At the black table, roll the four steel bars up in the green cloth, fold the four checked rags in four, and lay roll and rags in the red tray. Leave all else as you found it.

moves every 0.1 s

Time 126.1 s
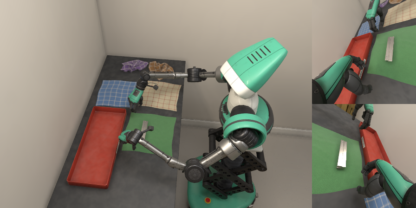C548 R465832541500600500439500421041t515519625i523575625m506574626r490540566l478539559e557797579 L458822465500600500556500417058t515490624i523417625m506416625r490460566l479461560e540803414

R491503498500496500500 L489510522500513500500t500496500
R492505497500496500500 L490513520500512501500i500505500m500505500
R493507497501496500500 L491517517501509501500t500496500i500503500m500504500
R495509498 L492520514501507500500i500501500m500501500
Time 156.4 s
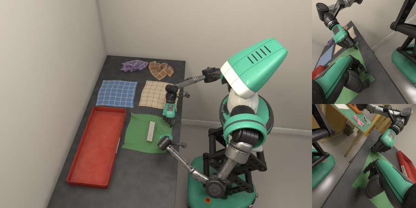C548 R519847524500600500488500401026t515520624i515578625m506544572r490540564l479539558e586810595 L513846474500600500487500401012t516471622i516433624m507456570r491460562l479460556e568821400

Rt500512498i501484498m500500497r500500497l501501497 L500502500t500501501i500501501
Rt500505499i500491499m500500497 Lt500507501i500495501m500500502r499500502l500500502
R500502501t500500501i500495500m500500497r500500497l500500498 L500502500t499512501i499490501m500500505r499499504l500501504
R500502501t499485502i499510501m500500502r500500505l500499505 Lt499512501i499489501m500500506r500500504
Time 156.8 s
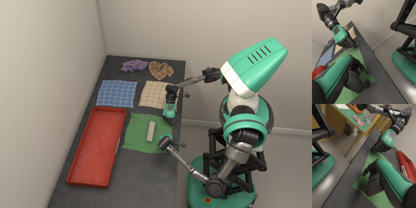C548 R519847523500600500488500401011t516530622i516568624m506544568r491540560l479540555e586810595 L513846474500600500487500401019t515477623i516429625m507456571r490460563l479461557e568821401

Rt499485502i499514501 Lt500510501i499490501r500500502
Rt499487501i499516501m500500503r499501504l500500504 Lt500508501i499491501r500500502l500500501
Rt500492500i500513500m500500504r499500501 Ll500500501
Rt501493500i500511500 Li500494500
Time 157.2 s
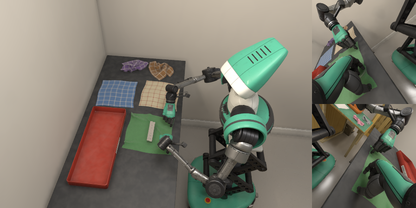C548 R519847524500600501488501401030t515516624i515579625m506543572r490540566l479539560e586810595 L513846475500600500487500401033t515487625i515421625m507456574r490460566l479461559e568821401

R499500500500500500500 L499500500500500500500
Lt501501500
Rt500500501i500502500
Rt500502500i500495500 Li500503500
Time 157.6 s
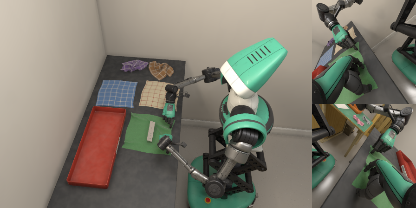C548 R519847524500600501487501401038t515512624i515586625m506543574r490540566l479539560e586810595 L512846475500600500487500401036t515488625i515417625m507456574r490460566l479461560e568821401

Rt500503500i500493500 Lt500499500i500504500
Li500501500
Ri500496500 Lt500491499i501507500m500500499r500500499l500500499
Lt501484498i502513499m500500497r500500497l501500497
